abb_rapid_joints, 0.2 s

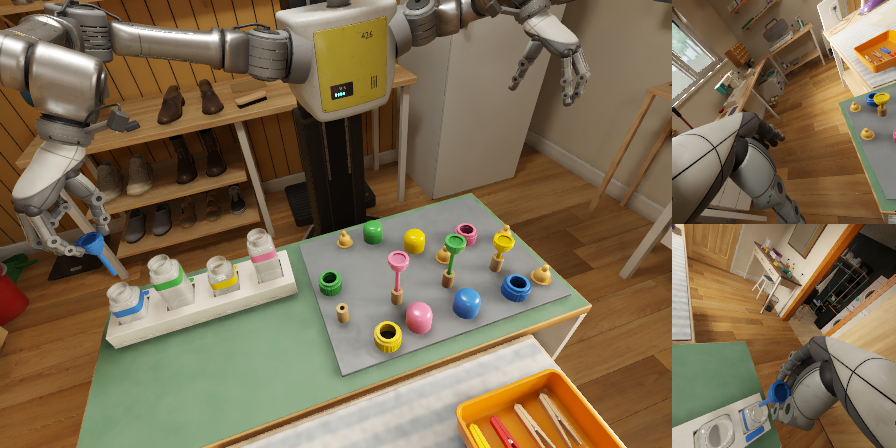R joints 91 112 -88 92 -104 73 -120, 498 -666 1079, 0 0 -100, 53 -85 0, 29, tips 15 28 134, 25 72 135, 6 72 135, -11 47 60. L joints 80 77 -57 143 72 -98 98, 530 241 1096, 0 0 -100, -96 -29 0, 104, tips 9 10 133, 25 -112 135, 7 -113 135, -11 -113 131. Torso joints 665. Base. Camera 1024 -445 1413, -70 26 -66, 42 90 -9
T_ROB_R: MoveAbsJ [91.1,112.0,-88.0,92.4,-104.3,73.4,-119.9], vmax, fine, tool0;
T_ROB_R: g_MoveTo 28.5;
T_ROB_R: Set_thumb [14.8,27.6,134.0];
T_ROB_R: Set_index [25.3,72.4,135.1];
T_ROB_R: Set_middle [6.2,72.4,135.4];
T_ROB_R: Set_ring [-10.9,46.8,60.3];
T_ROB_L: MoveAbsJ [79.6,77.4,-56.6,143.0,71.7,-98.0,98.0], vmax, fine, tool0;
T_ROB_L: g_MoveTo 103.7;
T_ROB_L: Set_thumb [8.8,9.9,133.1];
T_ROB_L: Set_index [24.9,-112.5,134.8];
T_ROB_L: Set_middle [6.5,-112.6,135.3];
T_ROB_L: Set_ring [-11.4,-113.3,131.3];
Set_torso [664.5];
Set_base [0.0,0.0,0.0];

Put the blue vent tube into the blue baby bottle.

T_ROB_R: MoveAbsJ [88.3,112.5,-89.7,91.9,-105.1,70.5,-117.3], vmax, fine, tool0;
T_ROB_R: g_MoveTo 13.6;
T_ROB_R: Set_thumb [14.3,41.5,130.3];
T_ROB_R: Set_index [24.4,66.4,133.8];
T_ROB_R: Set_middle [6.1,65.7,133.0];
T_ROB_R: Set_ring [-10.9,46.6,60.3];
T_ROB_L: MoveAbsJ [79.5,77.4,-56.6,143.0,71.6,-97.9,98.0], vmax, fine, tool0;
Set_base [0.0,0.1,0.0];
